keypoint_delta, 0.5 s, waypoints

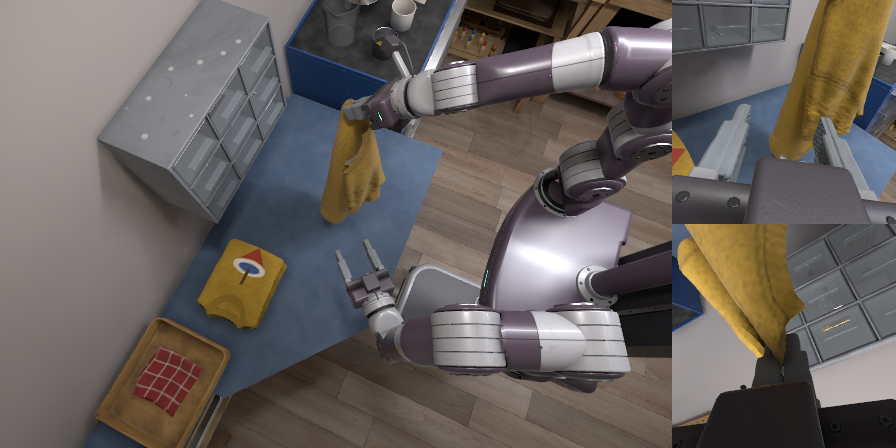R 34 612 447, -65 69 33, -60 -20 -77, 6. L 40 835 223, -37 16 92, 93 3 37, 60. Base. Camera 1957, 0 94 33, 100 0 0

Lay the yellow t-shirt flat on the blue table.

R500500500497499497503501504 L446490504575478495564483542 B500500500
